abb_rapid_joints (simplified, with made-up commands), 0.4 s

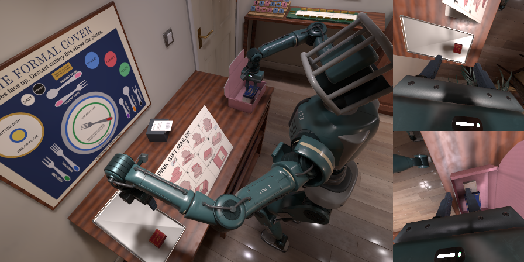R joints 116 44 -116 103 106 -79 -45, 460 -209 172, 1 0 -100, 99 13 1, 32. L joints 128 72 -108 58 89 -112 -99, 405 614 304, 0 0 -100, -99 -12 0, 76. Torso joints 381. Base. Camera 26 682 978, 47 -45 -76, -78 -62 -11
T_ROB_R: MoveAbsJ [115.8,44.4,-115.8,102.9,106.1,-79.3,-44.6], v10, fine, tool0;
T_ROB_R: g_MoveTo 32.4;
T_ROB_L: MoveAbsJ [127.9,72.1,-107.5,57.9,89.4,-112.0,-98.9], v10, fine, tool0;
T_ROB_L: g_MoveTo 75.9;
Set_torso [380.6];
Set_base [0.0,0.0,0.0];

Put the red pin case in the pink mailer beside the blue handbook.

T_ROB_L: MoveAbsJ [117.4,79.2,-108.3,58.9,89.7,-100.1,-104.1], v300, fine, tool0;
Set_base [-0.1,0.0,0.0];
